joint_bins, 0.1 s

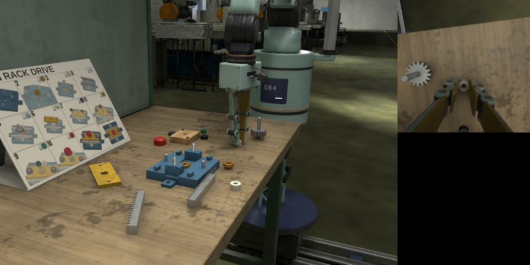R joints -2 50 112 0 18 -73, 742 31 29, 0 0 -100, 97 -26 0, 25. Torso joints 235. Base. Camera 1849 387 401, -87 -39 -30, -41 91 1

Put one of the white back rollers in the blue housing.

128 128 128 128 128 128 22 128 128 128 128
